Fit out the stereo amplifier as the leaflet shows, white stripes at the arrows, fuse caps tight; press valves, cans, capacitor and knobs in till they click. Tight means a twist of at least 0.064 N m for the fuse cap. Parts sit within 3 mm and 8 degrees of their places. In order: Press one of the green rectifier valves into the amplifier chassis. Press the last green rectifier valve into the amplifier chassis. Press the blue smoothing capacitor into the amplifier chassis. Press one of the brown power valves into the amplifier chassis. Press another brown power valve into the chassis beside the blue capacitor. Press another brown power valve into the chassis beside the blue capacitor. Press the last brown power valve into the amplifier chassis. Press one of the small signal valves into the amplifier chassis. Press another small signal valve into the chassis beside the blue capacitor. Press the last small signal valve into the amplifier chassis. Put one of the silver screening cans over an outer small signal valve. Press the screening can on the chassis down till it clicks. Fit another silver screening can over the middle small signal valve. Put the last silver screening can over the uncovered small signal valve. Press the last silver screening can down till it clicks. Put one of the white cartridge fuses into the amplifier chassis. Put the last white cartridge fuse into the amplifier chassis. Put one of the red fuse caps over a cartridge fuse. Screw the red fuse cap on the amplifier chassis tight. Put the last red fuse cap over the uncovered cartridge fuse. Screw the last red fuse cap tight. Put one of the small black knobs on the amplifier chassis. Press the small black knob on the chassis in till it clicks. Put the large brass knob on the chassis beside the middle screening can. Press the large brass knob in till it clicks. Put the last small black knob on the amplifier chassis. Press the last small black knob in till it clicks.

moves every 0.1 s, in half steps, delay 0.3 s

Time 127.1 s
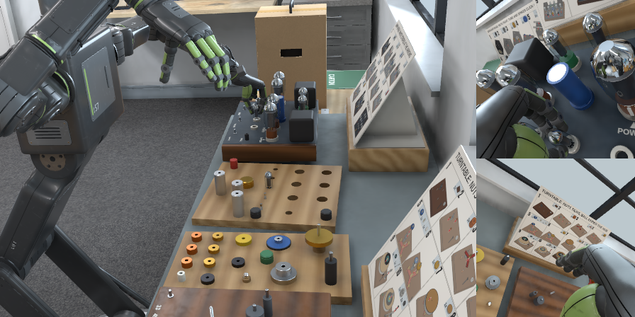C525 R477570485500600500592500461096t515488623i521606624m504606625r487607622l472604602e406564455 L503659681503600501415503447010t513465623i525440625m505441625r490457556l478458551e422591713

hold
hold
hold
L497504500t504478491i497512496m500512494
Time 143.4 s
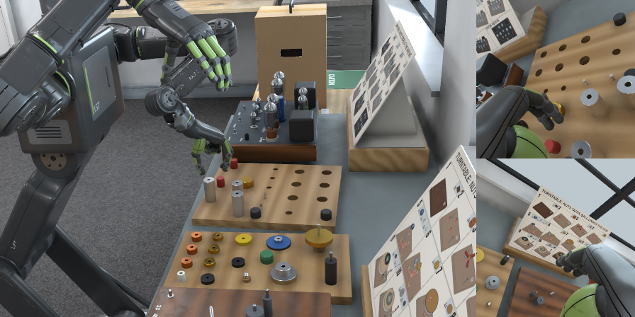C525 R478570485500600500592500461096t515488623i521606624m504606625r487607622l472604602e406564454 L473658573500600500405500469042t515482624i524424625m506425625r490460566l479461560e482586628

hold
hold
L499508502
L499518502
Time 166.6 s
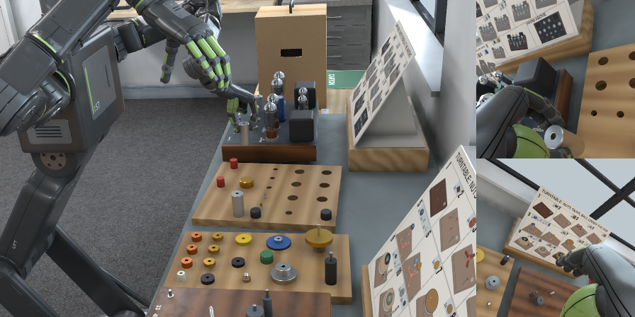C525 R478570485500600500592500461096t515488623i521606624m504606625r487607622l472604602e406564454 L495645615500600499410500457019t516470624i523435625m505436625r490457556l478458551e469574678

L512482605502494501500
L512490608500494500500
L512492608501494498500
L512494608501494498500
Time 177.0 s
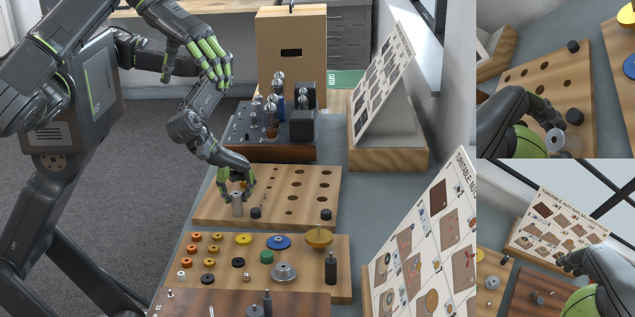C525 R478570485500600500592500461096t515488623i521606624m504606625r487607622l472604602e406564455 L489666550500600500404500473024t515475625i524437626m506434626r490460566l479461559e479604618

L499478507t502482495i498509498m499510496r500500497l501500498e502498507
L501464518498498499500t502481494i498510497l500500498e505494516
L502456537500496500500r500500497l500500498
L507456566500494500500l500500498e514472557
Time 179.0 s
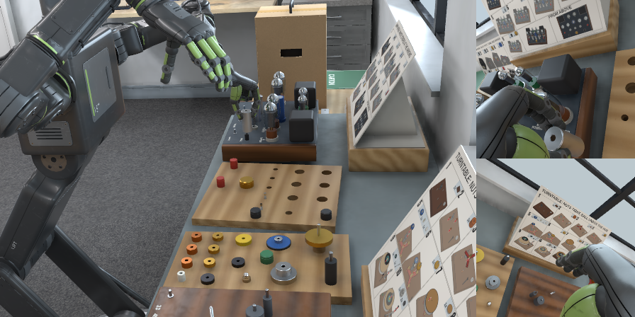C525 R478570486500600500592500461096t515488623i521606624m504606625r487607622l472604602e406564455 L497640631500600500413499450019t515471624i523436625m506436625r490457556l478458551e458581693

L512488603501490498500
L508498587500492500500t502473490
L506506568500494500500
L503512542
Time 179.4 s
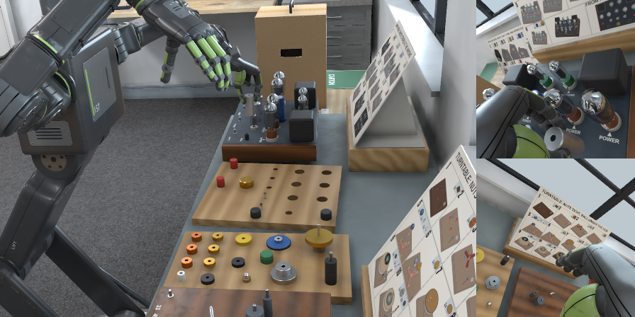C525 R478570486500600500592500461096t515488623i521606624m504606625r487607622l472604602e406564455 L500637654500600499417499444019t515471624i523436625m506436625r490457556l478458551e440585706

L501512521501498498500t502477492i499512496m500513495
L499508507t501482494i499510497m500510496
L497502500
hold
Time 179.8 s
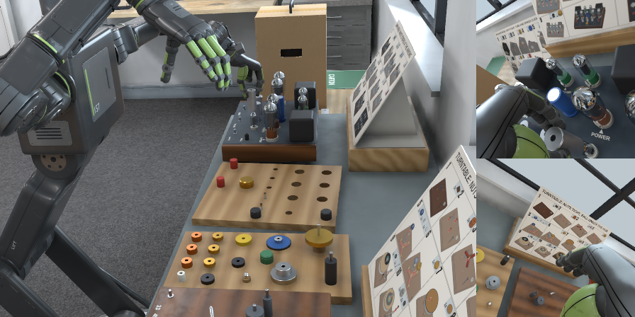C525 R478570486500600500592500461096t515488623i521606624m504606625r487607622l472604602e406564455 L501639665500600499419499442019t515471624i523436625m506436625r490457556l478458551e432587710

Lt501481494
hold
hold
L498498499
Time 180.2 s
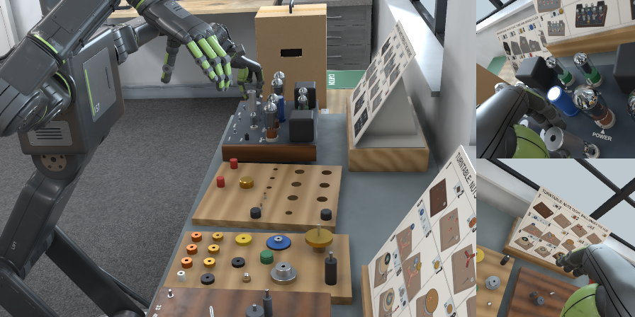C525 R478570486500600500592500461096t515488623i521606624m504606625r487607622l472604602e406564455 L501640665500600500419500441020t515471624i524437625m506436626r490457556l478458551e432587710

hold
L497498498
hold
hold
hold
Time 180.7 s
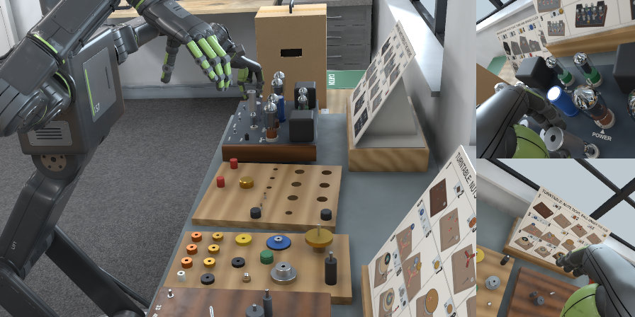C525 R478570486500600500592500461096t515488623i521606624m504606625r487607622l472604602e406564455 L501640665500600500419500441020t514471624i524437625m506436626r490457556l478458551e432587710

L501500498500500503500t503475491i498512496m500513494
L504500498t503474491i498513496m500514494
L502500497
L501502498t503474490
L498512499
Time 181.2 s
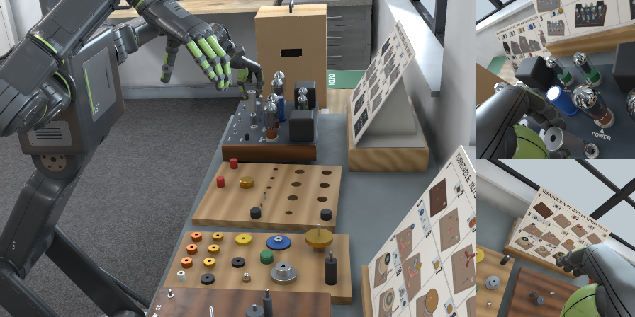C525 R478570486500600500592500461096t515488623i521606624m504606625r487607622l472604602e406564455 L501640664499600500419499441020t514471624i524437625m506436625r490457556l478458551e432587710

L497520500
L497524500
L497524500
L497524500
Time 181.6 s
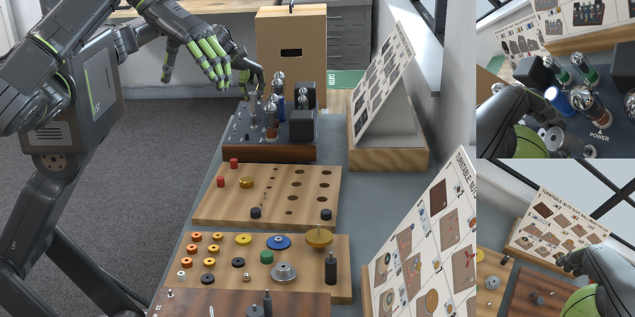C525 R478570486500600500592500461096t515488623i521606624m504606625r487607622l472604602e406564455 L502643664499600500419499441019t514471624i524437625m507436625r490457556l478458551e434587709

L497524500
L497524500
L498524499
L498518499
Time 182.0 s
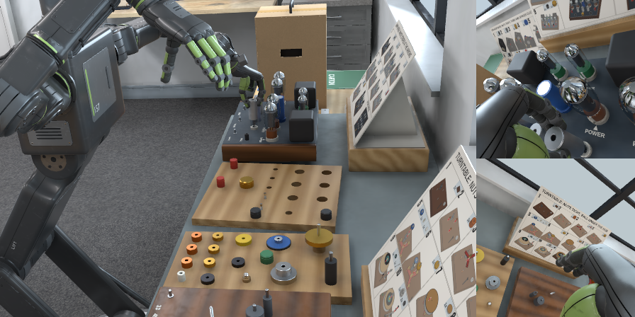C525 R478570486500600500592500461096t515488623i521606624m504606625r487607622l472604602e406564455 L501648664499600500419499441019t515471624i524437625m507436625r490457556l478458551e434588709

L497512500
L497510500
L497510500
L497514500t504470488i497514494m499516492
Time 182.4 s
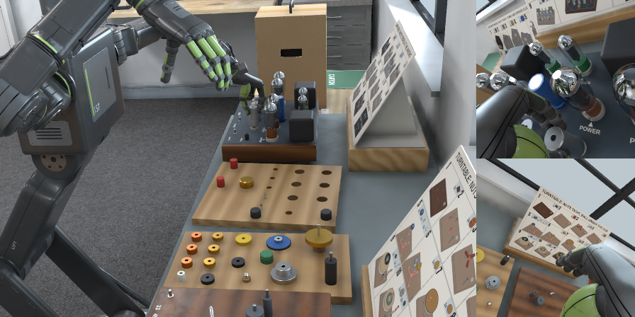C525 R478570486500600500592500461096t515488623i521606624m504606625r487607622l472604602e406564455 L501653664499600500419499441019t515471624i524437625m507436625r490457556l478458551e435590709

L497518500499500502500t505466486i497516494m498517492
L496522502t506462483i497517493m498518491
L495524504i498516494
L495528504t506461482m500517492
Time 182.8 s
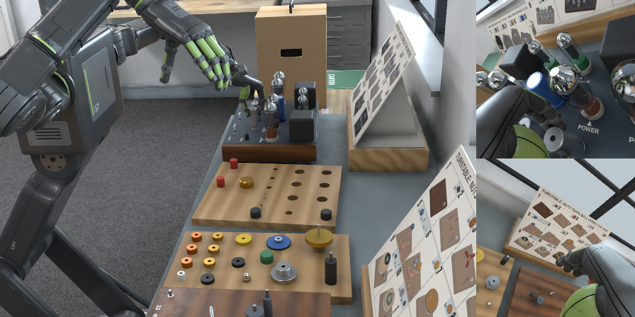C525 R478570485500600500592500461096t515488623i521606624m504606625r487607622l472604602e406564455 L501654664500600500419500441019t514472624i524438625m507437625r490457556l478458551e435590709

L494532505
hold
hold
L500498500t503464484i497518493m501518492
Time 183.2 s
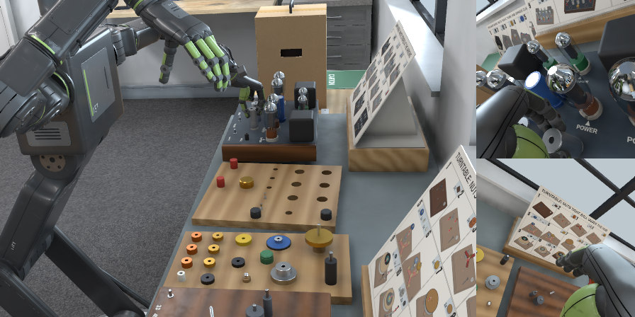C525 R477570485500600500592500461096t515488623i521606624m504606625r487607622l472604602e406564455 L501655664500600500419500441019t515472624i523439624m504438624r490457556l478458551e435590709

L497488500e503490500
L497488500
Lt502471489i496515495m501516493
Lt502475491i497513495m501514494
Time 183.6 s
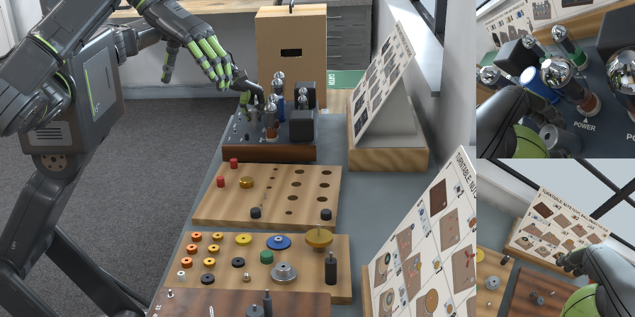C525 R478570486500600500592500461096t515488623i521606624m504606625r487607622l472604602e406564455 L501658664499600500419499441018t516470624i524437625m504437625r490457556l478458551e435591709

Lm500514494
Lt502480494i498510497m499511496
Lt501493498i499503499m500504498
Lt500501500i500498500m500499500
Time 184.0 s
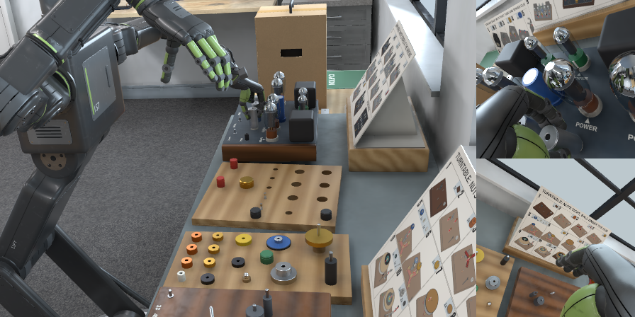C525 R478570486500600499592500461096t515488623i521606624m504606625r487607622l472604602e406564454 L501657664499600500419499441019t515471624i524437625m506436625r490457556l478458551e435589709

Lt500503500i500496500m501496500
Lt500504500i500495500m500495500
Lt500509500i500489500m500489500r500502504l500502504
Lt500507500i499493500m500493500r500501504l500501503
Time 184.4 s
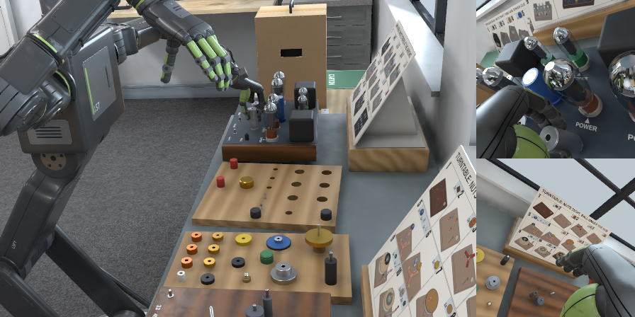C525 R478570486500600500592500461096t515488623i521606624m504606625r487607622l472604602e406564454 L501657664499600500419499441021t515472624i525436625m506436625r490457556l478458551e435589709

Lt500504500r500502507l501502506
hold
L498490499r500500504l500500503
L498480499r500500502l500500502
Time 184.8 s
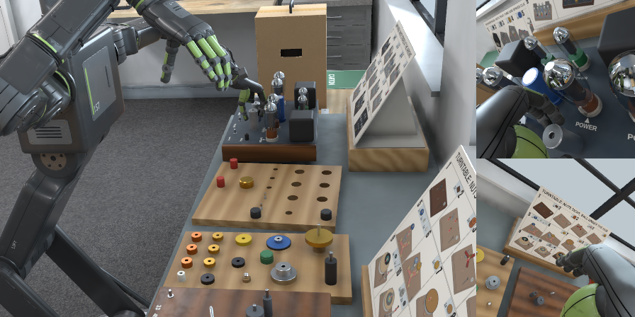C525 R478570486500600500592500461096t515488623i521606624m504606625r487607622l472604602e406564454 L501657664499600500419499441039t515480624i524426625m506426625r490459559l478460553e435589709

L499476502r500500502l500500502
L499476502
L497478500r500500501
L497478500501500498500r500500501
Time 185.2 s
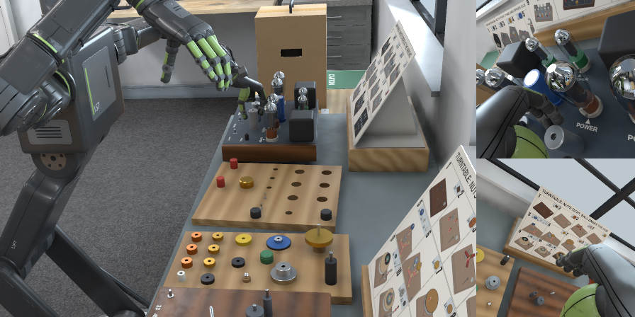C525 R478570486500600500592500461096t515488623i521606624m504606625r487607622l472604602e406564454 L501655664499600500419499441040t515481624i524426625m506426625r490459564l478460558e435589709

L499478502
L500478500
L500486500
hold
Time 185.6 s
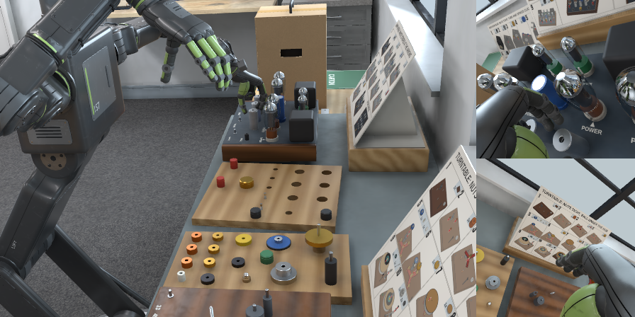C525 R478570486500600500592500461096t515488623i521606624m504606625r487607622l472604602e406564454 L501650664499600500419499441040t515481624i524426625m506426625r490460566l478461559e434588709

L497498500
hold
Lt500495500i500504500m500504500
hold
Lm500504500
Lt500496500i500504500m500504500
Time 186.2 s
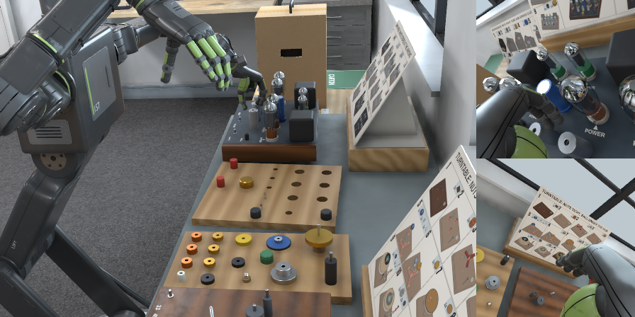C525 R478570486500600500592500461096t515488623i521606624m504606625r487607622l472604602e406564454 L501648664499600500419499441040t515481624i524426625m506426625r490460566l478461559e434588709

Lt500496500m500504500
Lt500496500i500503500m500504500
Lt500496500i500503500m500504500
Lt500496500i500503500m500504500
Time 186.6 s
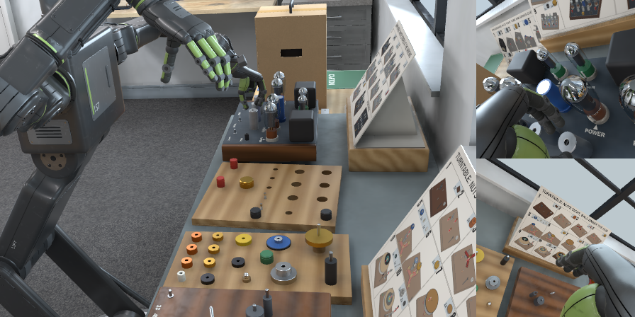C525 R478570486500600500592500461096t515488623i521606624m504606625r487607622l472604602e406564454 L501648664499600500419499441027t515474624i524432625m506432625r490460566l478461559e434588709

Lt500496500i500503500m500504500
Lt500496500i500504500m500504500
Lt500496500m500504500
Lt500496500i500504500m500504500
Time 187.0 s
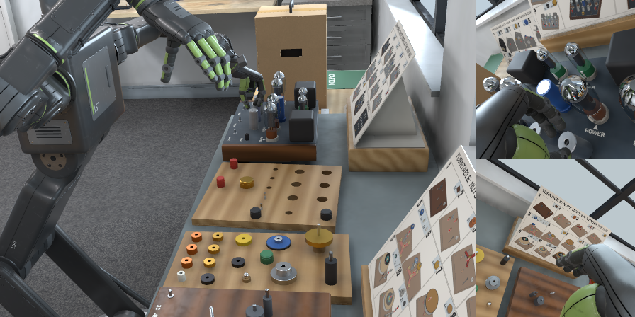C525 R478570486500600500592500461096t515488623i521606624m504606625r487607622l472604602e406564454 L501648664499600500419499441019t515470624i524435625m506437625r490460566l478461559e434588709

Lt500496500i500504500m500505500
Lt500496500i500504500m500505500
Lt500496500i500504500m500505500
Lt500496500i500504500m500505500
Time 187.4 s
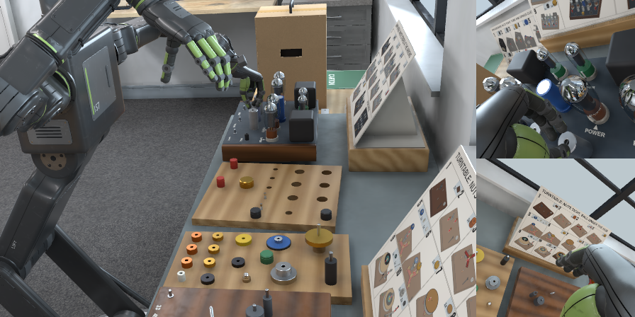C525 R478570486500600500592500461096t515488623i521606624m504606625r487607622l472604602e406564454 L501648664499600500419499441010t515465624i524440625m506442625r490460566l478461559e434588709

Lt499496500i500504500
Lt499496500i500504500
Li500504500
L499504502t501494498i499502499m500503499r500500499
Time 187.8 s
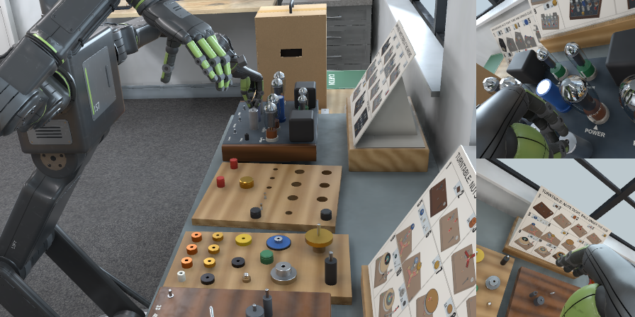C525 R478570486500600500592500461096t515488623i521606624m504606625r487607622l472604602e406564454 L501648664499600500419499441000t516460624i524445625m506448625r490460566l478461559e434588709

L499508502t501487495i498505498m500507497r500500497l501500498
L498510499t501486495
L498508499t500497499i500501500m500502499r500500497l501499497
L497506500r500500497
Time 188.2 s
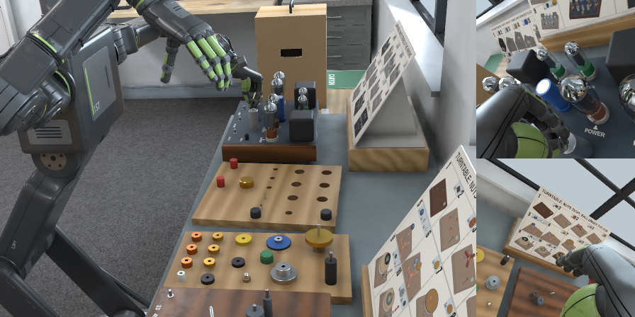C525 R478570486500600500592500461096t515488623i521606624m504606625r487607622l472604602e406564454 L501648665499600500419499441000t515457624i523448625m506449625r490460566l478461559e434588709

L497510500t501490496i499504498m499505497l500500498
L497514500t502482492i498508496m499509495r500500497l500500498
L497518500t502480491i498509496m499510495l500500498
Lr500499497l500499498
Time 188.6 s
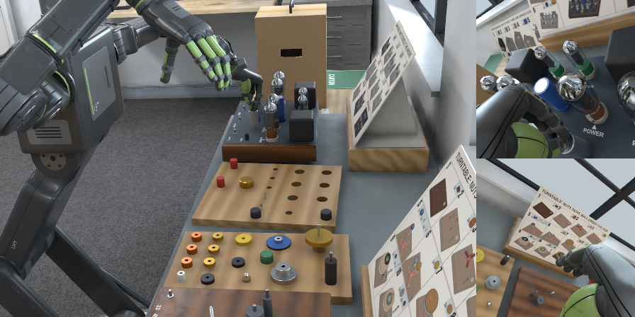C525 R478570486500600500592500461096t515488623i521606624m504606625r487607622l472604602e406564454 L501649664500600500419500441000t515457624i523448625m506450625r490460562l479460556e434588709

Ll500499498
L498508503r500499498l500499498
L498500503r500499498l500499498
hold
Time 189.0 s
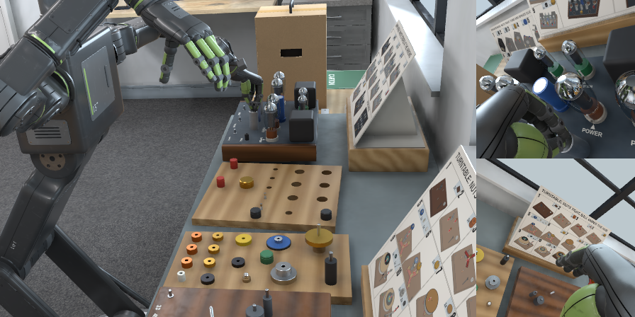C525 R478570485500600500592500461096t515488623i521606624m504606625r487607622l472604602e406564454 L501650664500600500419500441000t515455623i523449625m505451624r490459559l479459553e434589709

Lr499499499
Lr499499499
hold
Lt502482492m500508495
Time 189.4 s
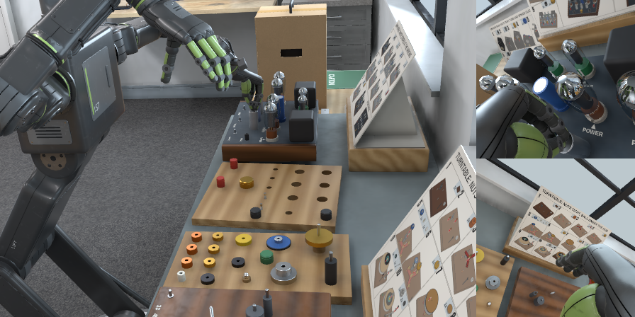C525 R478570486500600500592500461096t515488623i521606624m504606625r487607622l472604602e406564455 L501650664499600500419500441000t515455623i523449625m505451625r490457556l478458551e434589709

L497498500t501492496i499501499m500500498r500501502l500501501
Lt500511501i502487501m501485501r500502506l501501502
L499496502t500524501i501480501m500481501l501502507
L499490502t499525502i501484501m501479501r500501504l501501505
L498478499i499485500m500487500r500500502
L497468498t500507500i499494500m500493500r500500502l500500502
L498466496r500500502
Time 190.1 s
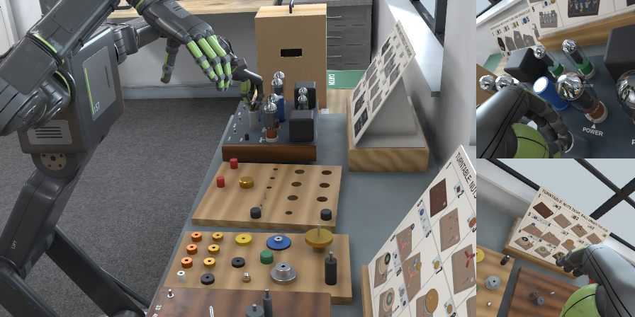C525 R478570486500600500592500461096t515488623i521606624m504606625r487607622l472604602e406564455 L501650664499600500419499441020t515470624i525434625m506436625r490459561l479460556e434588709

L498472496r500500502
L498482496r500500502l500500501
hold
hold
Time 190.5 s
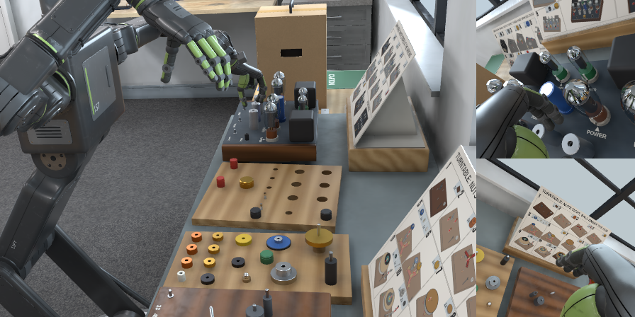C525 R478570486500600500592500461096t515488623i521606624m504606625r487607622l472604602e406564454 L501644664499600500419499441040t515480624i524425625m506426625r490460564l478460558e434588709

Ll501501501
hold
Lt500503501i500495501m500504498
Lt500513502i497485502m499517488
Lt500523500i495476500m499529468
Lt500526498i493476497m500524459
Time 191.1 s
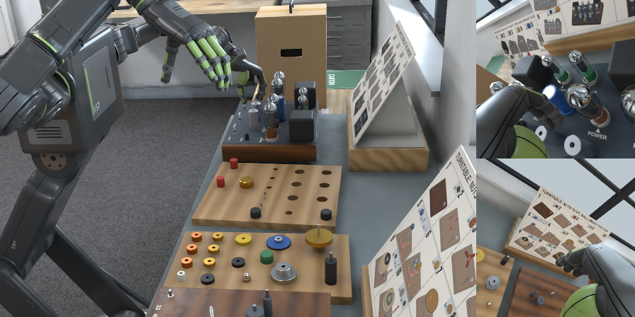C525 R478570486500600500592500461096t515488623i521606624m504606625r487607622l472604602e406564454 L501642663499600500419499441040t515481624i524425626m506426625r490460566l479461560e434587709

Lt500519497i494484496m501512465
Lm501502481
hold
hold
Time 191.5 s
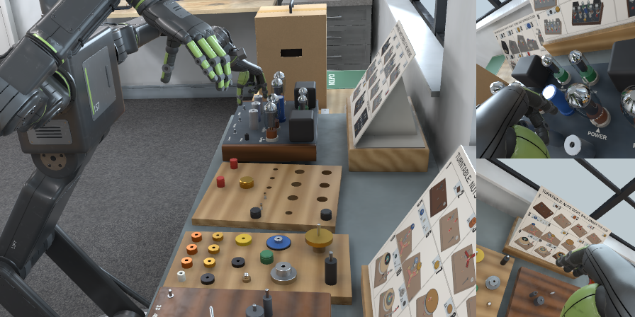C525 R478570486500600500592500461096t515488623i521606624m504606625r487607622l472604602e406564454 L501642663499600500419499441060t515503625i519401626m505454594r490460566l479461560e434587709

L499490492t500495501i500510502m500500499
L500480477t500489501i500517500
L499470459501502498500t500486501i500516497e533484483
L500466442t500488497i500512489e548476474
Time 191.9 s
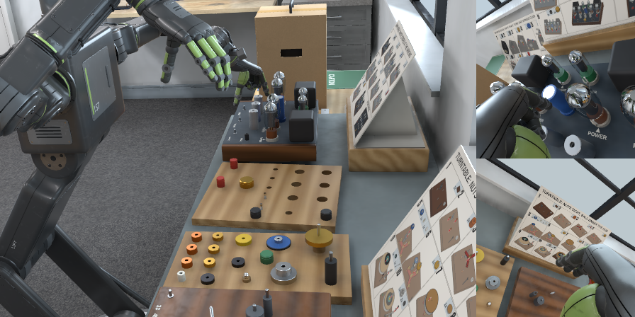C525 R478570486500600500592500461096t515488623i521606624m504606625r487607622l472604602e406564454 L501642663499600500419499441072t515512623i515394624m506456575r490460566l479461560e434587709

L502470418500504500500t500489492i501512484
L502482400t501487483i501511487
L501496394500504500500i501510493
L502508393500506500500t501489490i501509498e583486425
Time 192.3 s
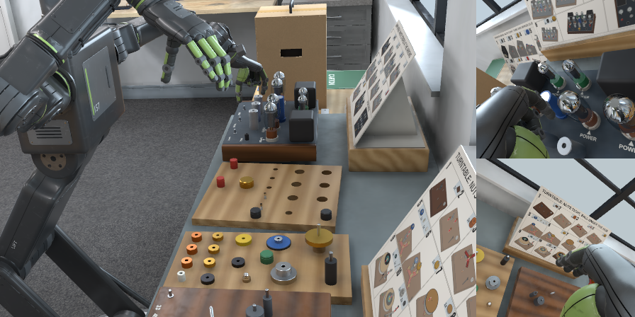C525 R478570486500600500592500461096t515488623i521606624m504606625r487607622l472604602e406564455 L502637655500600500419500442047t515497624i515414620m506456574r490460566l479461560e441584706

L503526398500506500500t500490497i501511500e577498420
L502542406500504500500t501490499i501505500e569510417
L503554408497504500500t501491499i501505500e561522415
L503556411498504499500t501493500i500502500e553526415
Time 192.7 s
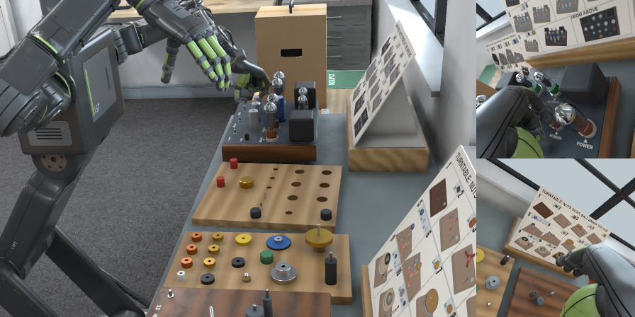C525 R478570486500600499592500461096t515488623i521606624m504606625r487607622l472604602e406564455 L503636632500600500417500445026t516483608i517429608m506456574r490460566l479461560e459580691

L501556410498504499500t499504499i500504499l500500499
L503556408500504500500t500502500i500501500
L501556410500504500500t500499500
L503556411498504499500t501497500e524534410
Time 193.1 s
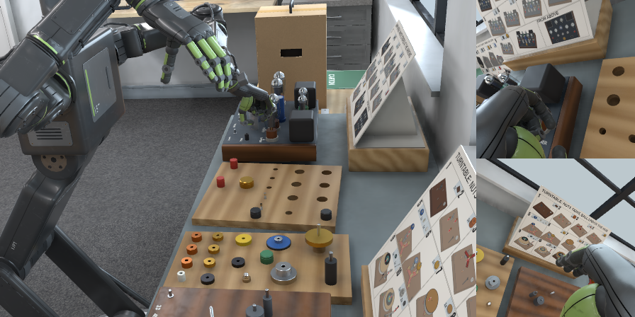C525 R478570485500600500592500461096t515488623i521606624m504606625r487607622l472604602e406564455 L504647612500600500415500447010t518471606i518436608m506456574r490460566l479461560e473584673

L503556411498504499500
L503554411498504499500t500496498i500505498m500500499r500500499
L502548423498504499500t500498500i500499500m500500501r500500501
L501538437498504499500i500499501m500500501r500500501
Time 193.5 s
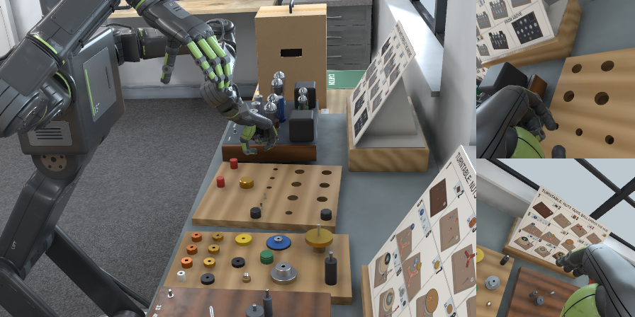C525 R478571485500600500592500461096t515488623i521606624m504606625r487607622l472604602e406564455 L505660592500600501414500450010t517471606i518437608m506456574r490460566l479461559e480592653

L501528456i500498501m500500501l500500501
L501518473
L500506487
hold
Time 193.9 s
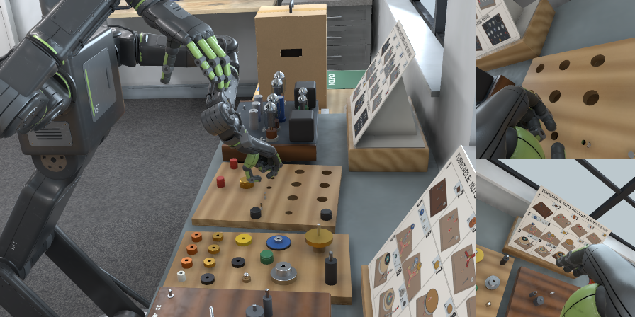C525 R478571485500600500592500461096t515488623i521606624m504606625r487607622l472604602e406564455 L506671574500600501412500452007t518469606i518437608m506457575r490460566l479461559e481600635

hold
L498498503
hold
hold
L499498504
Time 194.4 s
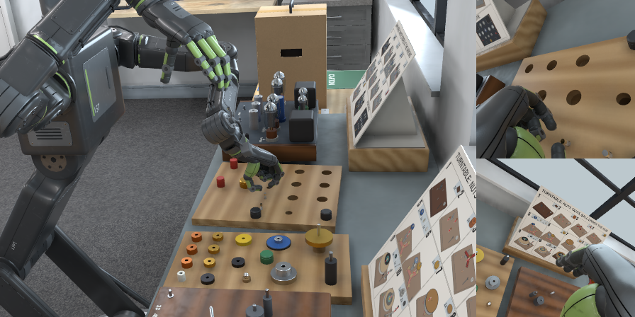C525 R478570485500600500592500461096t515488623i521606624m504606625r487607622l472604602e406564455 L507673570500600500412500453008t518469606i518437608m506457575r490460566l478461560e481603631

Le501492498
hold
hold
L498498503
hold
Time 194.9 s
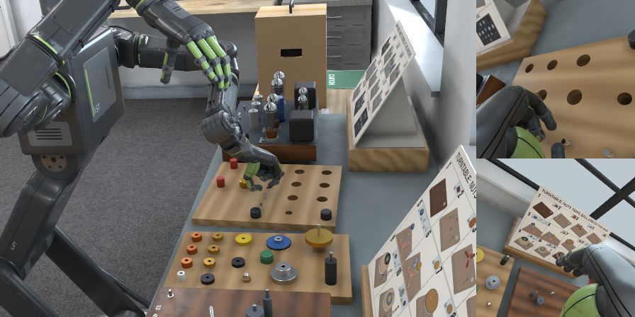C525 R478571485500600500592500461096t515488623i521606624m504606625r487607622l472604602e406564455 L507673571500600500412500452008t518469606i518437608m506457575r490460566l478461560e481602631

L499502502
L499508502
L498516503500502500500
L498524503
L499524502499500502500
L499516502
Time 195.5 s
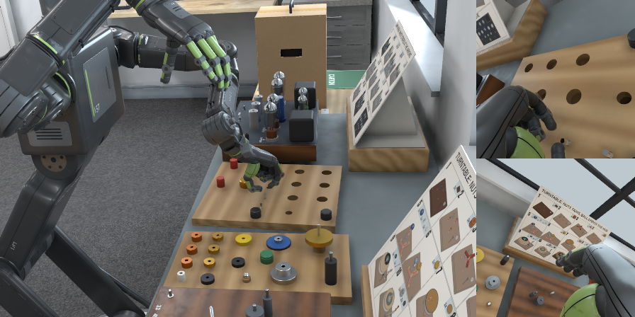C525 R478570485500600500592500461096t515488623i521606624m504606625r487607622l472604602e406564455 L507674571500600500412500452008t518469606i518437608m506457575r490460566l478461560e481602631

L499506502
hold
hold
hold
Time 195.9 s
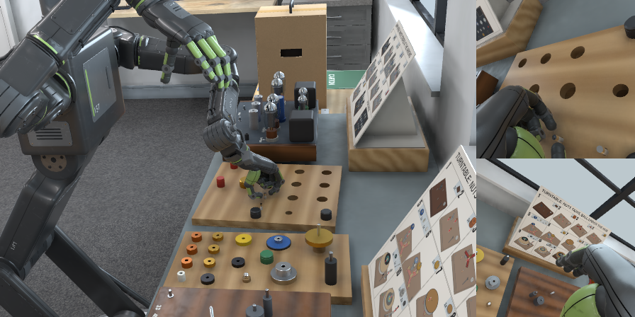C525 R478570485500600500592500461096t515488623i521606624m504606625r487607622l472604602e406564455 L507680571500600500412500453008t518469606i518437608m506457575r490460566l478461560e480605631

Lt500495500i500505500
hold
L497498500i500505500
Li501505500
Lt500499500i501505500
Lt500504500i501505500
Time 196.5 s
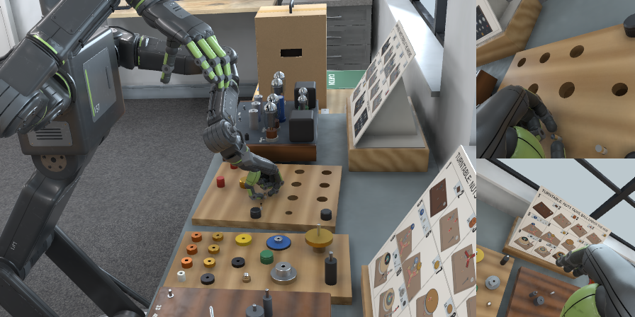C525 R478570485500600500592500461096t515488623i521606624m504606625r487607622l472604602e406564455 L507680571500600500412500453002t518465606i518441608m506457575r490460566l478461560e480605631

Lt500502500i500501499
Lt500499499i500502498m500500498r500500498l501500498
Lt500496499i500502498m500500497r500500497
Lt500496498i500503498m500500497l501500497
